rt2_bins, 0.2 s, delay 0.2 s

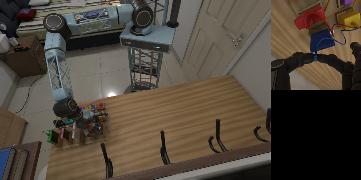R 706 -121 182, -7 29 -95, -100 -6 5, 6, tips 0 -16 157, 30 98 175, 0 13 159, -30 99 175. Camera 904 252 1016, -54 -21 -81, -31 95 -4

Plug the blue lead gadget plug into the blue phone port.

0 127 127 133 101 122 136 255 128 128 128 128 128 129 128 128 128 128 125 129
